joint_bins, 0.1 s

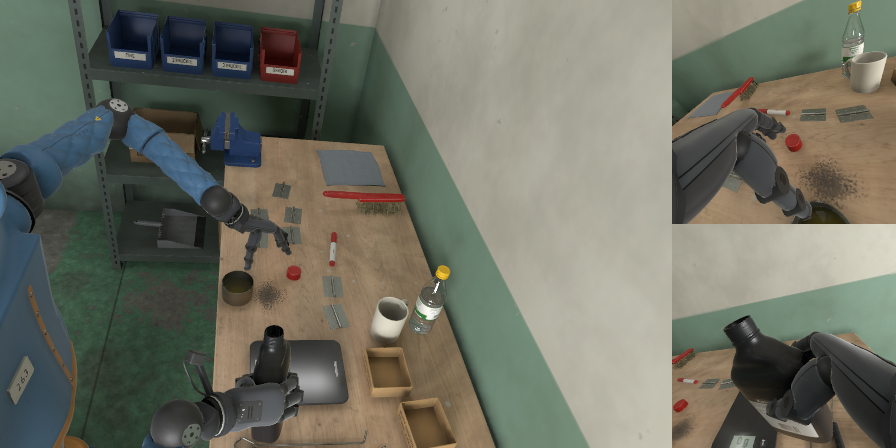R joints 41 28 -41 122 24 -67 88, 526 -36 214, 22 74 -64, 97 -21 9, 50, tips 16 12 124, 27 80 124, 6 79 124, -15 79 121. L joints 97 71 -116 108 41 -47 99, 543 402 93, 18 -24 -95, -85 -53 -3, 96, tips 17 13 122, 29 -104 124, 6 -107 125, -18 -107 121. Torso joints 423. Camera 441 -541 1028, 21 74 -64, 98 -13 17

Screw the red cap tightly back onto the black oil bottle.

128 128 128 128 128 128 128 94 128 128 128 128 128 128 128 128 128 128 128 128 129 118 127 113 139 129 110 255 128 128 128 128 128 128 128 128 128 128 128 128 128
